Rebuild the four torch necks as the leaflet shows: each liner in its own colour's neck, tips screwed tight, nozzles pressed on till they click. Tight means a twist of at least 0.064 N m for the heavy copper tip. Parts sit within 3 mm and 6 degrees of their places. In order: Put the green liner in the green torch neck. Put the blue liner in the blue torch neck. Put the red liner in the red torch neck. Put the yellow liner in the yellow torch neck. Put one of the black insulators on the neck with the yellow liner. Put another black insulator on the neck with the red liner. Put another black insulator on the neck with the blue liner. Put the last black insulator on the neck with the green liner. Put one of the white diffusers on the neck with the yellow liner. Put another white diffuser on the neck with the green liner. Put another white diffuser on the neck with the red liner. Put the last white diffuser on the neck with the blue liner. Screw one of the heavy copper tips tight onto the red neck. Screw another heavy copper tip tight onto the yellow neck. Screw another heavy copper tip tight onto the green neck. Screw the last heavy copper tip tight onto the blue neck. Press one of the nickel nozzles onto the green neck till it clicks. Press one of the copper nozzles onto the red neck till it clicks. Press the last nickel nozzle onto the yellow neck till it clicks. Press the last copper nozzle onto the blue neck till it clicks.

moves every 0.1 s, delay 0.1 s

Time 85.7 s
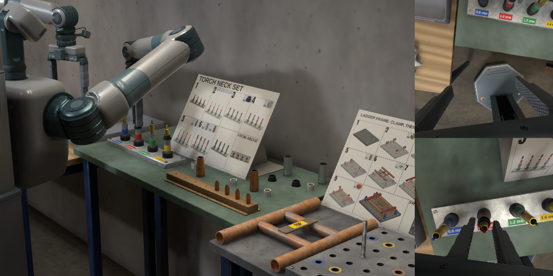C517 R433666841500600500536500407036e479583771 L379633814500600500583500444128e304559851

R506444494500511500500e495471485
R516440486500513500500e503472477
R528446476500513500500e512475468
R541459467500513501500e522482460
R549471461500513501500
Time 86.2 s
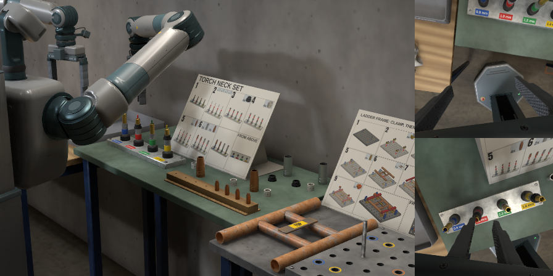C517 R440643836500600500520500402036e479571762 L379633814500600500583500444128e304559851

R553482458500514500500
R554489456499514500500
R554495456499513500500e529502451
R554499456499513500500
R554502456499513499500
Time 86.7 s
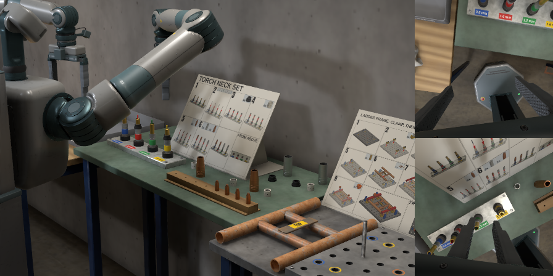C517 R463637818499600500499500400036e492568740 L380633814500600500583500445128e304559851

R554504456500514499500
R554506456500513500500e522513452
R554508456500513500500e520514452
R554508457499513500500e517516455
R554510457499514499500e516519457
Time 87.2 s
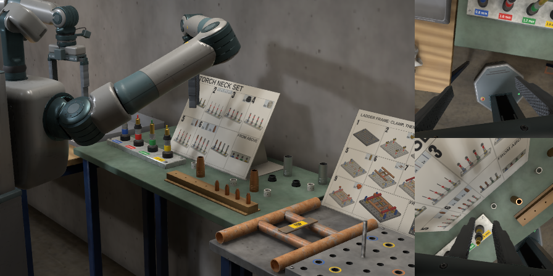C517 R488639799499600501479501402036e503573716 L380633813500600500583500444128e304559851

R554511457499514499500e514521458
R553511457500513499500e511520459
R553512457500513500500e509520461
R553512458500513500500
R553514458499514500500
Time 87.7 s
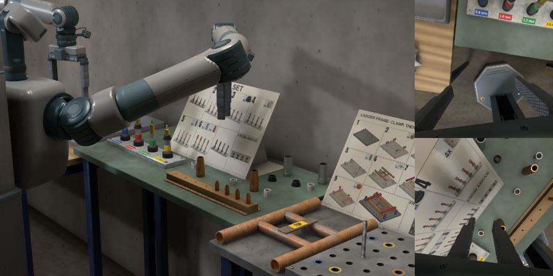C517 R512645780499600501459500409036e509582696 L380633813500600500583500444128e304560851

R553515459499513499500
R553517459499513499500
R553518460499513499500e503520476
R552522461500514499500e502518479
R550526465500513499500
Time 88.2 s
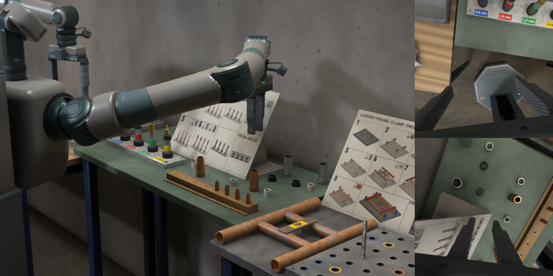C517 R536653762499600500441499419036e512592681 L380633813500600500583500445128e304559851

R541533474500513499500e505524491
R530541486499512499500
R512549503499512499500
R497553516500512498500
R490547519500510499500
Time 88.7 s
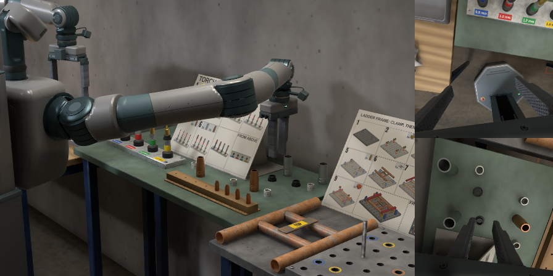C517 R550670755499600500427499432036e514601678 L380633813500600500583500445128e304559851

R491536514501508499500
R495520507
hold
hold
hold
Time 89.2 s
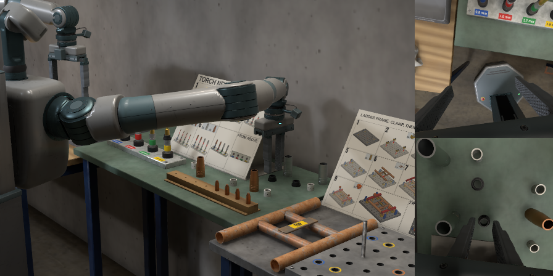C517 R548683759500600500421500439036e515606681 L380633813500600500583500444128e304559851

hold
hold
hold
R497498500
hold
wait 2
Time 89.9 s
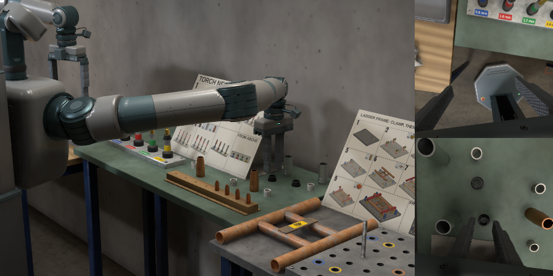C517 R548683760500600500421500439036e515606681 L380633813500600500583500445128e304559851

R498505500
R498511501
R499515501
R499514500
R499509500
hold
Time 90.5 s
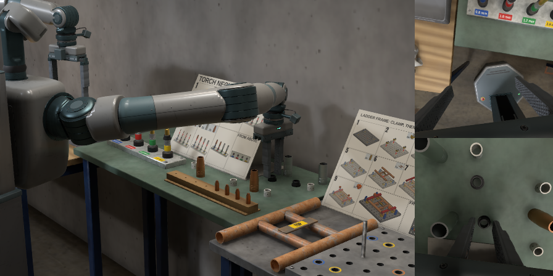C517 R548687760500600500421500439036e515607682 L380633813500600500583500444128e304559851

hold
R499498500500501500481
hold
hold
hold
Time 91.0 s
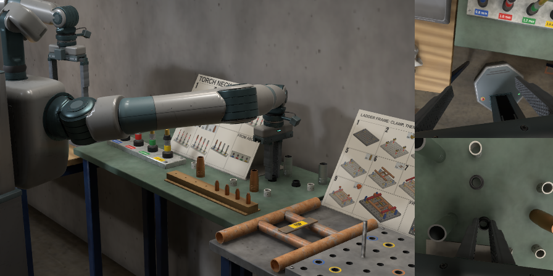C517 R548689760500600500420500439021e516608682 L380633813500600500583500444128e304559851

R498499499
hold
hold
hold
R499488499500498500500
R500475498500496500500
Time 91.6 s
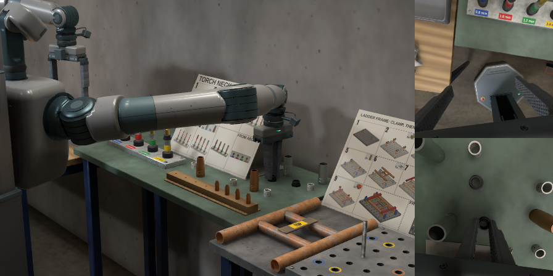C517 R548689760500600500420500439021e516608682 L380633813500600500583500445128e304559851

R503456493500494500500
R505444487499492500500
R506440482499492500500
R503444482499492500500
R488453495500492500500e496485497
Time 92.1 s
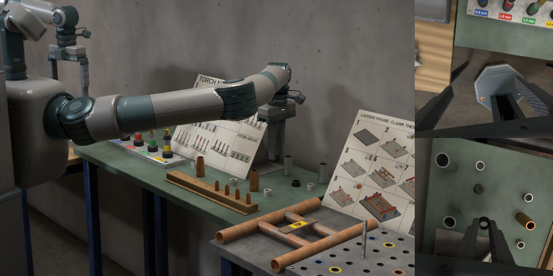C517 R550668755500600500427500432021e514604678 L380633813500600500583500444128e304559851

R471461512500491500500e497482507
R456469528499490500500e498480517
R448475537499490500500e499479525
R445480540500490500500
R445483541500491500500
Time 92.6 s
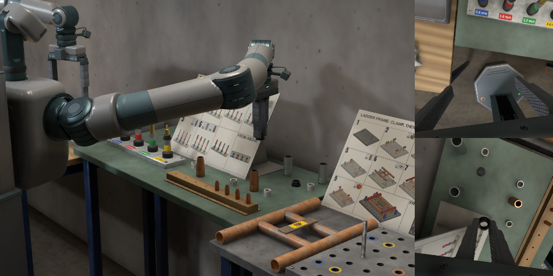C517 R535654764500600500438500422021e513596681 L380633813500600500583500445128e304560851

R445486542500491501500
R444487543500490501500e496479539
R444487544501490501500
R444488543501490501500
R445488543501491501500
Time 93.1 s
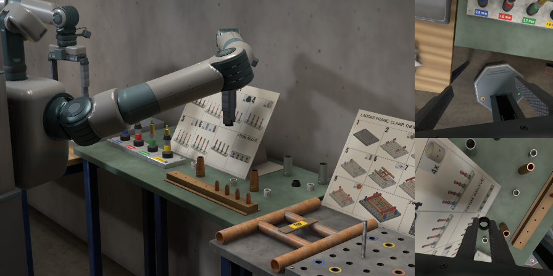C517 R511648783500600500450500413021e512587696 L380633813500600500583500444128e304559851

R445489543500490500500e489481548
R445490544500490500500e486481551
R445490544500490500500e483482552
R445491544501491501500e481485552
R445491544501491501500e479486552
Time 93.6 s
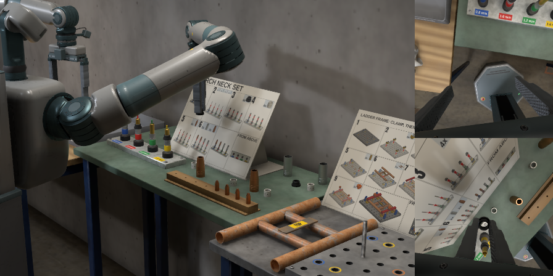C517 R488644802500600499463499407021e506579717 L380634813500600500583500444128e304559851

R445492543501490500500e476488553
R445492544501490500500e474490554
R445494544501490500500e471493554
R445494544501490500500e468494554
R445496543500490500500e466497553
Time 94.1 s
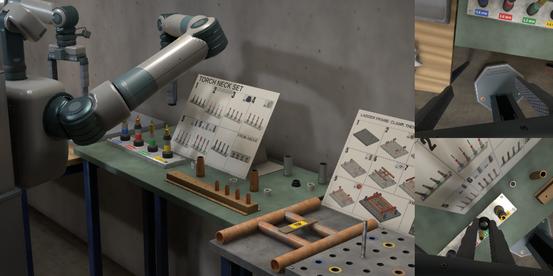C517 R464641822500600500478500403021e496573740 L380633813500600500583500444128e304559851

R445496543500490500500e463499552
R445499543501490501500e461502551
R446501543501490500500
R446504543501491500500
R447508543501491500500
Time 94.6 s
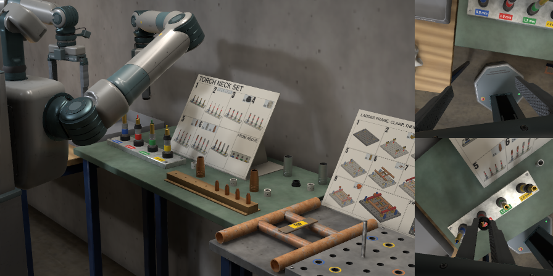C517 R440640842500600499493499400021e479572763 L379633814500600500583500444128e304559851

R449516541501490500500
R454524537501490500500
R467528526501492500500e472519529
R481528514501494500500
R493519505
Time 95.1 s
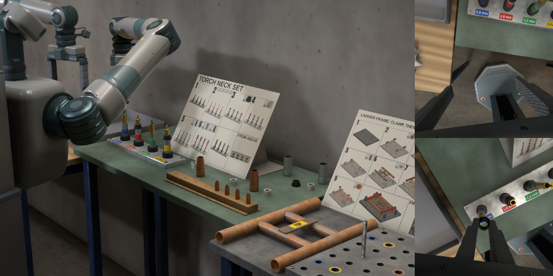C517 R420649858500600499507499400021e460579782 L379633814500600500583500444128e304559851

R499509500
hold
hold
hold
hold
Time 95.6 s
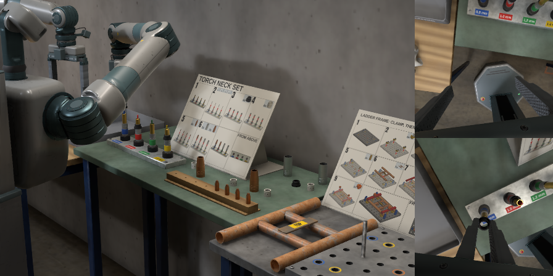C517 R419653859500600500508500400021e459581784 L379633814500600500583500444128e304559851

hold
R501499498
R502499497
hold
hold
R501499498
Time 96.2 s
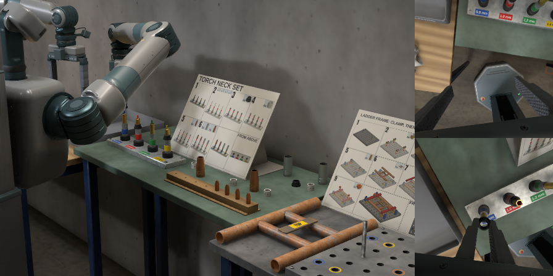C517 R419653859500600500509499400021e460581784 L379633814500600500583500444128e304559851

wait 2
R500508498
R500518498
R500528498
R500531498
R500529498
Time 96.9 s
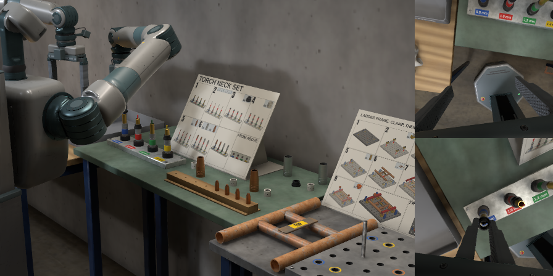C517 R419658858500600499508499400021e461584785 L379633814500600500583500444128e304559851

R500523498
R500513498
R500505498
hold
hold
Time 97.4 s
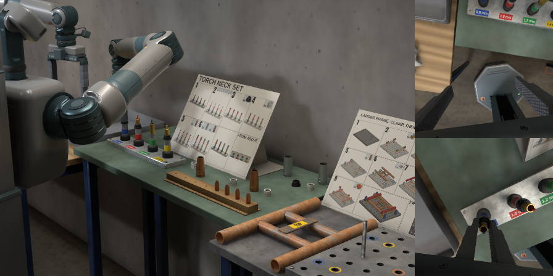C517 R419667858500600500508500400021e462589786 L379633814500600500583500444128e304559851

R500500498500500500515
hold
R500499499
hold
R500493499
R500483498
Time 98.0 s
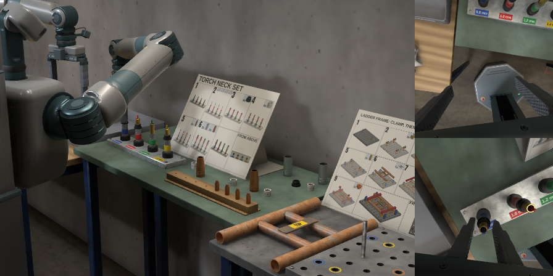C517 R419668858500600500508500400036e462589786 L379633814500600500583500444128e304559851

R501467498
R503450497e494476492
R510441491500499500500
R521441483
R533452473
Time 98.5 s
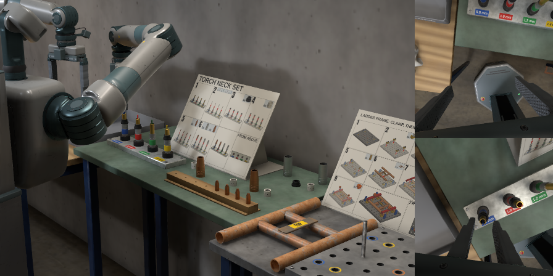C517 R420653858500600500509500400036e461581783 L379634814500600500583500444128e304559851

R544465465500499500500
R551479460e542490460
R554488458500499501500e544494457
R555495457
R555499457499499500500
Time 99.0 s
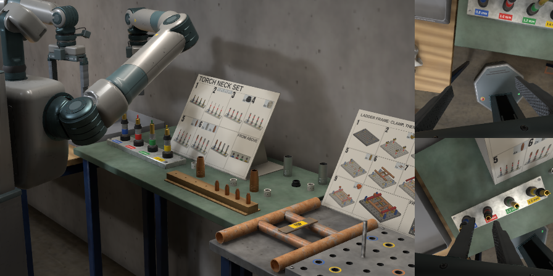C517 R439638843500600501510501401036e476573766 L380633814500600500583500444128e304559851

R555501457
R555502457e536508455
R554502457499499500500e534509453
R554502457e531510453
R554502457500499500500e528511453
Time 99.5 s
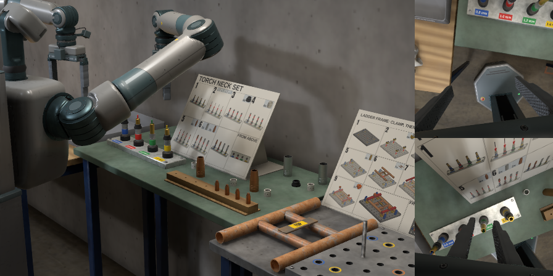C517 R463639825500600500511500401036e494575745 L380634814500600500583500444128e304559851

R555502457e526513453
R555502457e523514454
R554502457499499499500e520514456
R554502458e517515457
R553502458e515515458
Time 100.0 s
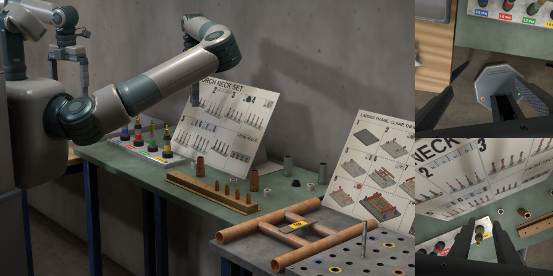C517 R488640806500600501513501401036e506581723 L380633813500600500583500444128e304559851

R554502458500499500500e513516459
R554502457e511515460
R554502457e509516463
R554502458499499499500e507516467
R553502458e505514469
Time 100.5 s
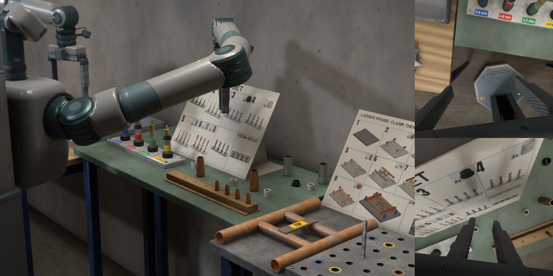C517 R512641788499600501514501401036e512588703 L380633813500600500583500444128e304559851

R554502458e504514472
R554502458e503513474
R554502457500499499500e502512477
R553505458e502511481
R552510459e502513483
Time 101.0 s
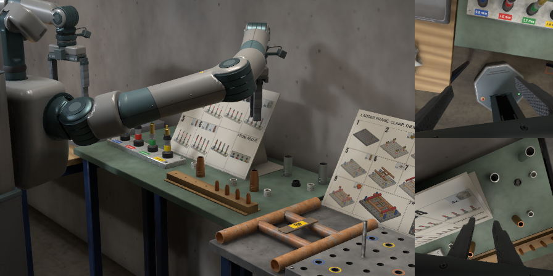C517 R537643769499600500515500401036e513594689 L380633813500600500583500445128e304559851

R549519461499499499500e502514486
R545531464e502517487
R538542470
R531552476
R522558482500499499500
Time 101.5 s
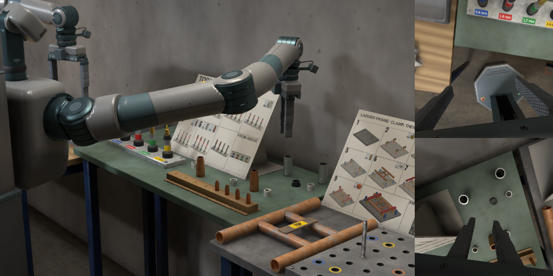C517 R558653753499600500517500401036e514601681 L380633813500600500583500445128e304560851

R515562487
R508557492
R504546496500499499500
R500530498e501508500
R499514500e500502501
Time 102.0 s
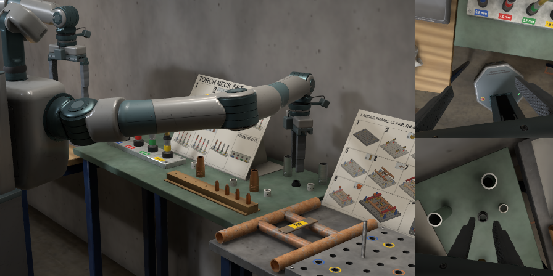C517 R566679747499600500518500402036e515611678 L380633813500600500583500444128e304560851

hold
hold
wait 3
R498498500
R497498501
hold
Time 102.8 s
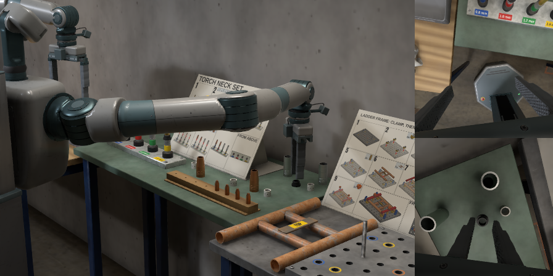C517 R566683747500600500518500402036e515612678 L380633813500600500583500444128e304560851

hold
hold
R498503501
R498508501
R498514501
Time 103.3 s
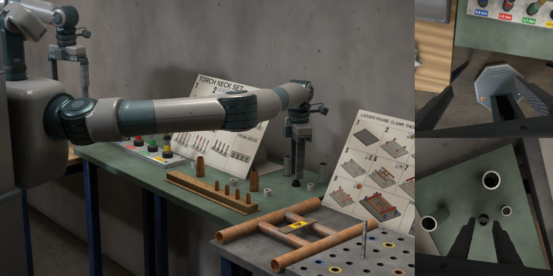C517 R565683748500600500518500402036e515612678 L380633813500600500583500444128e304559851

R498516500
R498512500
hold
hold
R499498499500500500481
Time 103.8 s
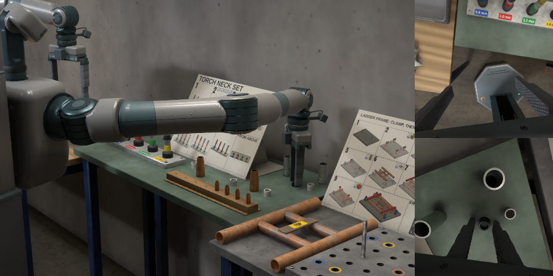C517 R565689748500600500518500402036e516613679 L380633813500600500583500444128e304559851

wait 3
R498499500500500500496
hold
hold
R499498500
R499496500
R499487500
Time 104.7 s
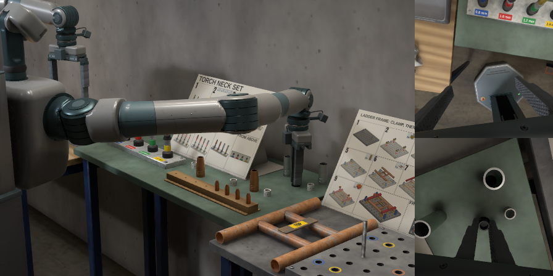C517 R565689748499600500518500402021e516613679 L380633813500600500583500444128e304559851

R498474501
R495458502500499499500
R491445504500498500500
R484438508500497500500e498477506
R478437513
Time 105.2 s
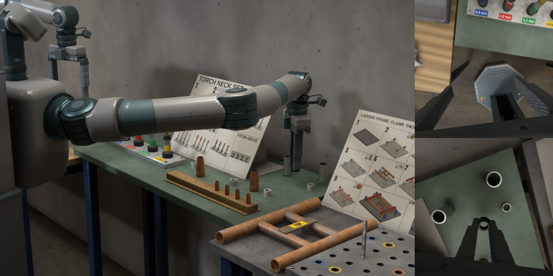C517 R564674749500600500520500402021e515610678 L380633813500600500583500444128e304559851

R470441518500498500500
R463446522500498500500
R456454527500497500500
R451461530
R446470533499498501500e498480521
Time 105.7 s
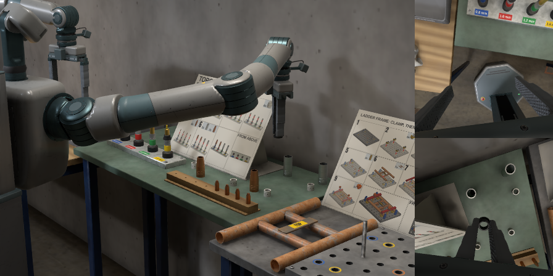C517 R549650758501600500523500403021e514601681 L380633813500600500583500445128e304560851

R443477535500498501500e498481523
R442484536500497501500e498482525
R441489537e498485527
R440494537500497501500e498487531
R440499537e497487532
